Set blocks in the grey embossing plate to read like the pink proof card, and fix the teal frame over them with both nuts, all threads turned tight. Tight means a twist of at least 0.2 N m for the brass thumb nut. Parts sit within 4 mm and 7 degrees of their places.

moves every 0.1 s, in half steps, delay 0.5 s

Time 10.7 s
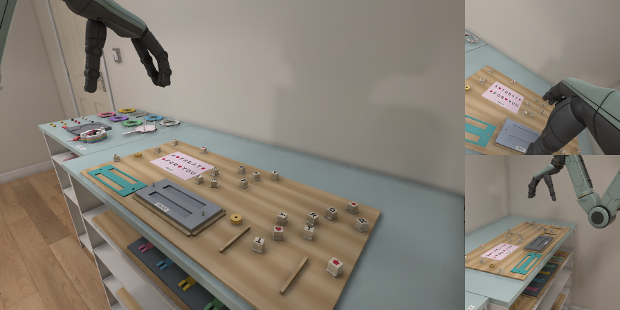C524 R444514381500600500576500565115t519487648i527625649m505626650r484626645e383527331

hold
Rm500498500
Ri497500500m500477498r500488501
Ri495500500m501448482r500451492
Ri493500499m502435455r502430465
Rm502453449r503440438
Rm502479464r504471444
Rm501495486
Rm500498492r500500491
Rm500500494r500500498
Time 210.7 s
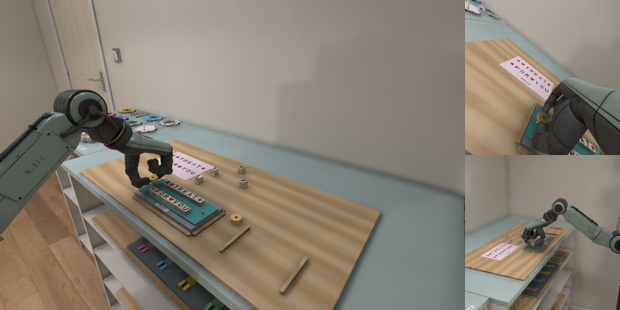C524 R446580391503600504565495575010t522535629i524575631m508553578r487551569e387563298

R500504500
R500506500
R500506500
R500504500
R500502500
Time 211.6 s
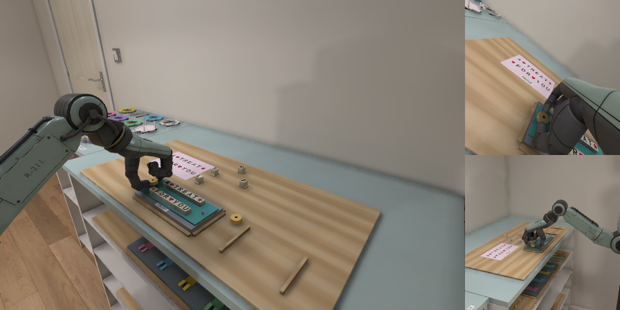C524 R446582391503600504565495575009t522535629i524575631m508553578r487551569e387563297

Rt500499500i500501500
R500502500
Rt500499499i500501499
Rt500498500i500501500
Rt500494501i499505500m500500501r500500501
Rt500494501i499507500m500499505r500498505
Rt500497500i499505500m500500507r500498507
Rt500501499m500500507r500498507
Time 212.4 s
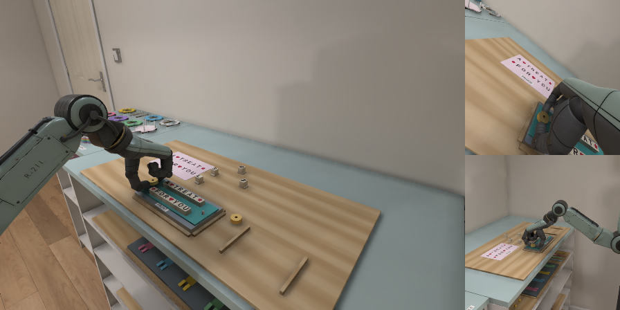C524 R446582391503600504565495575011t522534629i524576631m508553578r487551569e386563297

R500492500m500500506r500500506
R500482500t500501500r500500504
R508472494m500500503
R525468485
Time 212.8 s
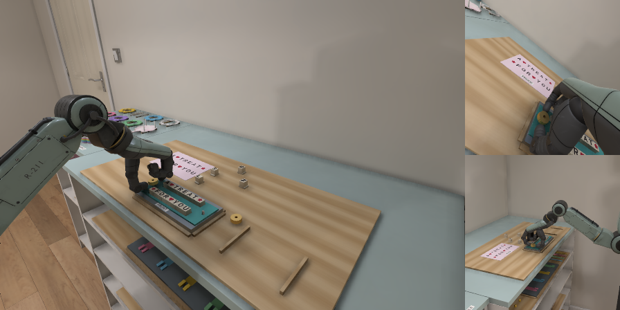C524 R446582391503600504565495575020t522528629i523583631m508552583r487549573e386563297

R549476470
R576490453
R594496442
R605500434
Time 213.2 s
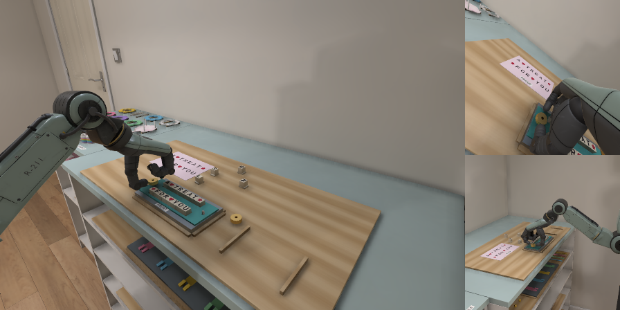C524 R447579390503600504565494575018t522530629i523583631m508552589r487549579e387563298

R609500432
R609500434
R605502434
R601504436
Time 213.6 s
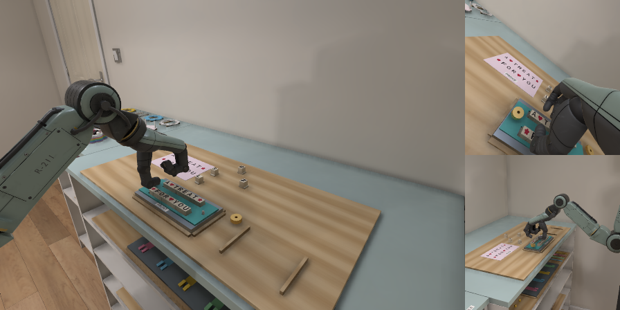C524 R462575381503600505565495576018t522530629i523583631m508552590r487548579e392563300

R586512447
R562524462
R535528477
R512524490
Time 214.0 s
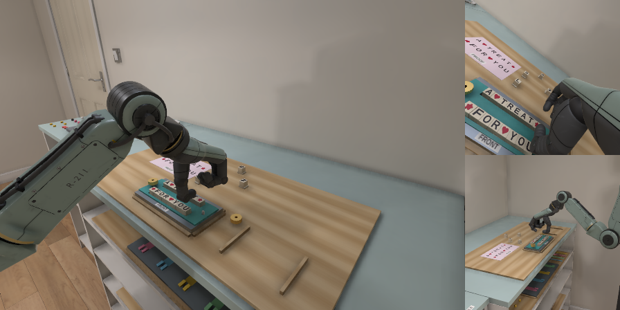C524 R486576366503600505565495576018t522530629i523583631m508552590r487548579e402561301

R500514500
hold
hold
R500500500
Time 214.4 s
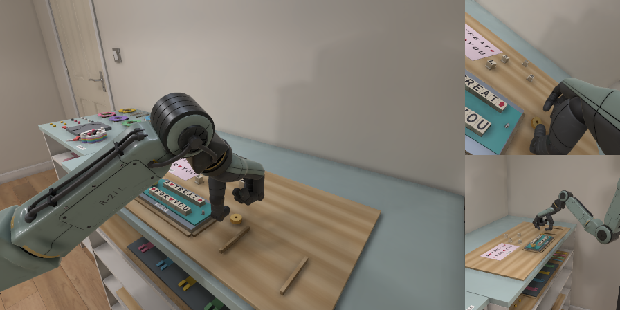C524 R500579357503600505565495576018t522530629i523583631m508552590r487548579e409560301

hold
R500506502
R500518508
R500524508500500498500
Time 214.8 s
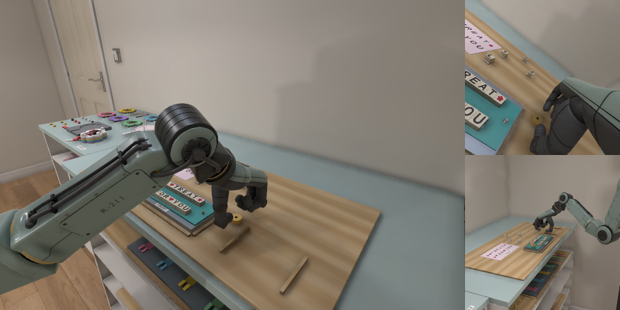C524 R501582357503600504565495575018t522530629i523583631m508552590r487548579e409560300

R500522506
R500516504
R500510502
R500504500
hold
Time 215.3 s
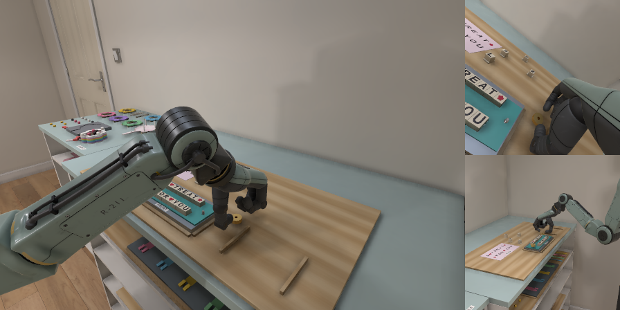C524 R501584358503600504565495575018t522530629i523583631m508552590r487548579e408560300

Rt500502500i500498500
R500502500t500505500i501494500
hold
Ri501494500
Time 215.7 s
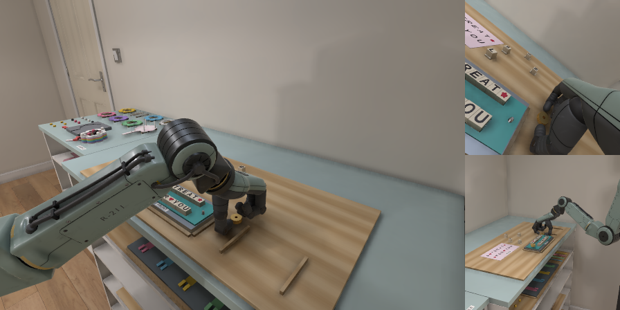C524 R501588358504600504565494575018t522530629i523583631m508552590r487548579e407560300

Ri501494500
Rt500502500i500494500
Rt500498500i500499499
Rt500501499i500498498m500500498r500500499
Rt501502499i501498498m500499496r500500496
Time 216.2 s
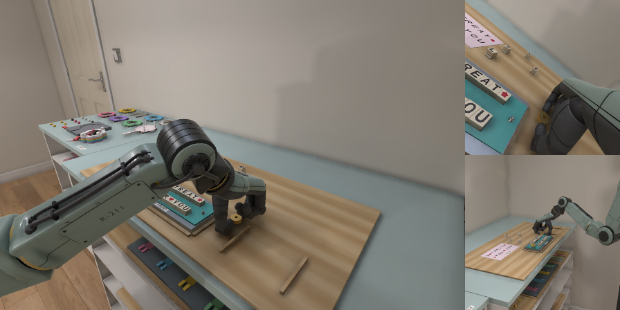C524 R501588358504600504565494575012t522534629i523578631m508552590r487548579e407560300

R500496498t501504499i501496499
R500490500t500503499m500500496r500500496
R500482500i500495499m500500496r500500497
R498474500m500500496r500500497
